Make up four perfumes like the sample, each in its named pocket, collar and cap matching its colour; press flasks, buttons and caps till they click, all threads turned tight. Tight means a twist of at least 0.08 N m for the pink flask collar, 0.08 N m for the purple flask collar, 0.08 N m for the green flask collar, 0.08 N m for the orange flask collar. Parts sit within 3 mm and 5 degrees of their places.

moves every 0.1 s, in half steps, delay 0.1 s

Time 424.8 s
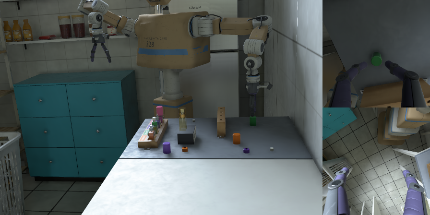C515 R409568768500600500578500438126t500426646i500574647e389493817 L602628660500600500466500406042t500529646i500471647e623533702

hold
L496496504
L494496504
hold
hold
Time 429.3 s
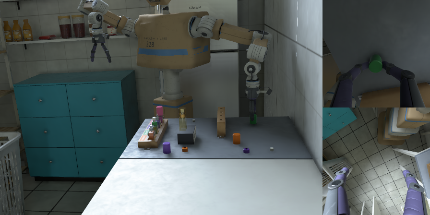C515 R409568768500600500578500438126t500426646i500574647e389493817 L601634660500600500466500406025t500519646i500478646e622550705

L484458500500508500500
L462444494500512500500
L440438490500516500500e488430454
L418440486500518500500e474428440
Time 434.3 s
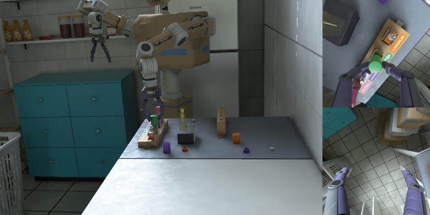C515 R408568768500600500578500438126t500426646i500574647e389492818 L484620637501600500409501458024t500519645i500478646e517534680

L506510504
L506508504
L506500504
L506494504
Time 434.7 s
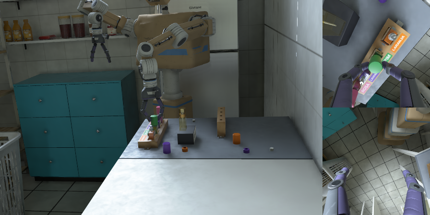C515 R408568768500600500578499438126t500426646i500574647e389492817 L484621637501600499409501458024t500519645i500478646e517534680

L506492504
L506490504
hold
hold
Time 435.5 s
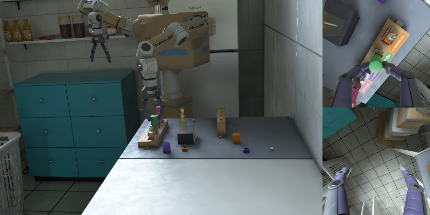C515 R408568768500600500578500438126t500426646i500574647e389492818 L484620637501600500409501458026t500520646i500478646e518533680

Lt500504500i500496500
Lt500507500i500494500
Lt500507500i500494500
L504498504i500497500
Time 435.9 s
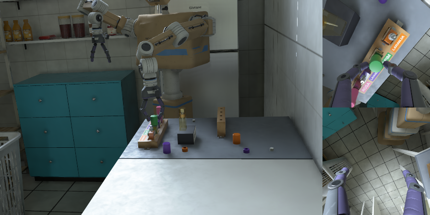C515 R408568768500600500578500438126t500426646i500574647e389492818 L484620637502600499409501458036t500526646i500473646e518533680

L504492504t500502500
L504464506
L506432506
L506416504
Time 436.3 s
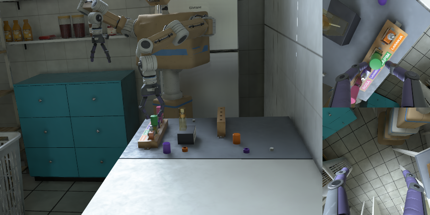C515 R408568768500600500578500438126t500426646i500574647e389492818 L484615637501600499409501458042t500529646i500471646e518531679

L506420506
L506446506
L506480506
hold
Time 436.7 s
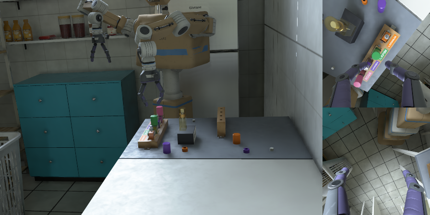C515 R408568768500600500578500438126t500426646i500574647e389492818 L484602637501600499409501458042t500529646i500471646e520521679

hold
hold
hold
B499504499
B497516498
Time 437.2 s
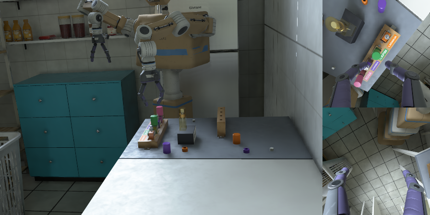C515 R408568768500600500578500438126t500426646i500574647e389492818 L484602637502600500409501458042t500529646i500471646e519521679

B494531497
B491541496
B490545495
B491542495
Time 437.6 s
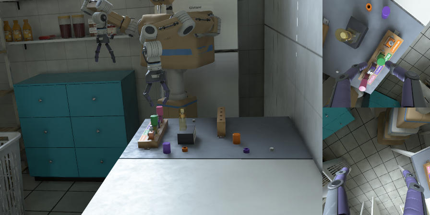C515 R418568764500600500578499437126t500426646i500574647e399492813 L493602632502600499409501459042t500529646i500471646e529521674

B494530497
B497515498
B499509489
B501512473
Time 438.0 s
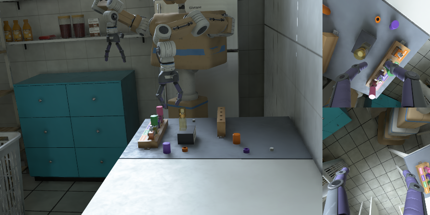C515 R431568758500600500577500436126t500426646i500574647e411493809 L504602626501600500408501460042t500529646i500471646e539521668

B502520456
B503525445
B503528439
B503527442
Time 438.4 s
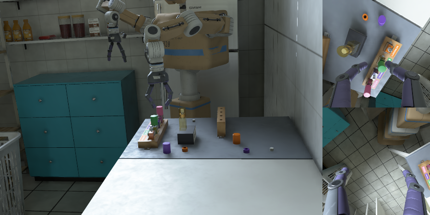C515 R434568765500600500569499428126t500426646i500574647e421492817 L491602625502600499404501471042t500529646i500471646e532521662

B502522451
B502514467
B501506485
hold
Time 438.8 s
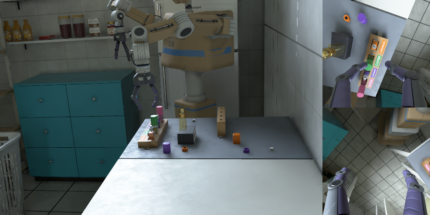C515 R440568772500600500558500419126t500426646i500574647e434492825 L477602625501600499401501484042t500529646i500471646e522521657

hold
hold
hold
hold
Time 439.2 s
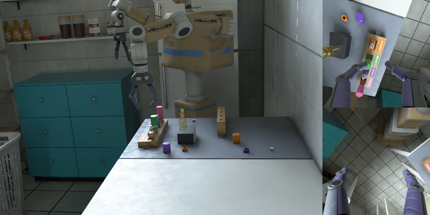C515 R440568773500600500558500418126t500426646i500574647e435492826 L476602626501600499401501485042t500529646i500471646e522521656

hold
hold
hold
R504510500e494520494 L506510502e500508500
R504526500e494536494 L506526502e502518498
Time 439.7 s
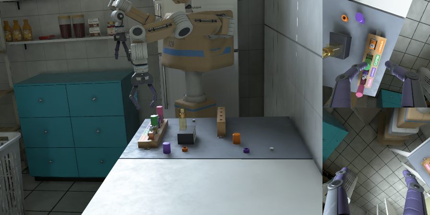C515 R440568773500600500558500418126t500426646i500574647e435492826 L476602626501600499401501485042t500529646i500471646e522521656

R502540502e496546496 L506540502e502530498
R502536502e498542496 L504538502e502534498
R504528502e498534496 L506526502e500526500
R504510500 Le500510500
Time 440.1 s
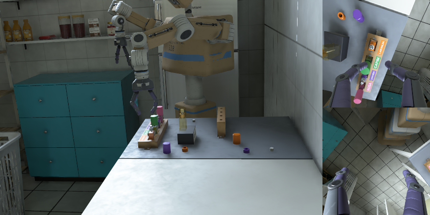C515 R440576773500600500558500418126t500426646i500574647e434501825 L476610626502600499401501485042t500529646i500471646e523525655

L504498502
L504498502
hold
hold
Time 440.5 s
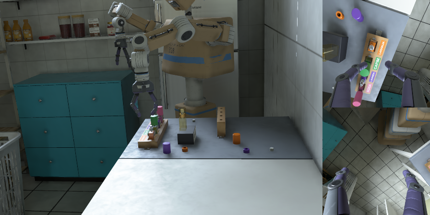C515 R440577772500600500558500418126t500426646i500574647e434502825 L476611626501600499401501485042t500529646i500471646e524526655

L516490498504470502500t500499500e504512492
L530484494508438504500t500495499i500506499
L544486484510424504500t500496500i500504500
L552494476508422504500t500495499i500507499
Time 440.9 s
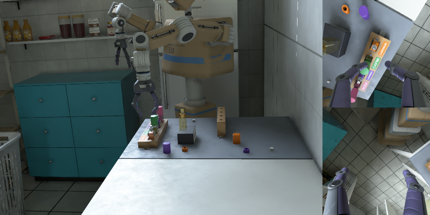C515 R440577773500600500558499418126t500426646i500574647e434502825 L479609625500600502407500464039t500528646i500472646e526526652

L556504470508422506500t500501500i500500501
L556508466508422508500t500501500
L558514460506420510500
L558516458504422510500
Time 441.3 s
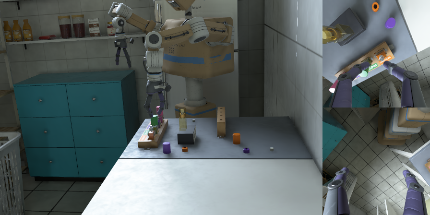C515 R440577772500600500558500418126t500426646i500574647e434503825 L489610618493600506440500420034t500526646i500476647e540527640

L558520458504424510500
L558526454502422510500e574526472
L560534452500422510500e574526476
L558538452498424510500
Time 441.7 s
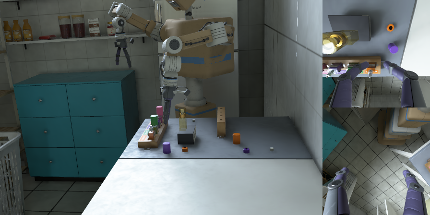C515 R440577772500600500558500418126t500426646i500574647e434502825 L500615608484599501494500400035t500526646i500475647e558533632

L558548454498426510500
L554554456496430510500
L542556464496442508500
L528552476496458506500
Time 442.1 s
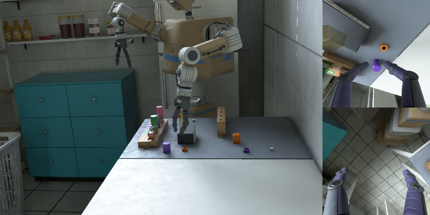C515 R440577772500600500558500418126t500426646i500574647e434502825 L512625598479597490545500411035t500526646i500475647e572540629

L516542488498474502500
L512532498498486500500
L506514504
L502502504
